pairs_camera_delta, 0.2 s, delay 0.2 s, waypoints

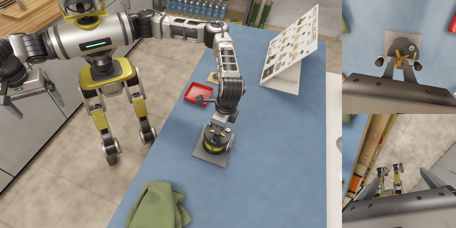R -398 -17 633, 2 61 79, -93 30 -21, 110. L 175 52 760, 2 61 80, 49 -70 52, 23. Base. Camera 793, -2 -61 -79

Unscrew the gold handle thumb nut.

R: position x=+0 y=+0 z=+0 | L: position x=+0 y=+0 z=+0 rotation rx=+0.0 ry=-1.1 rz=-1.5 grip=-14 | base forward=+0 left=+0 turn_left=+0.0
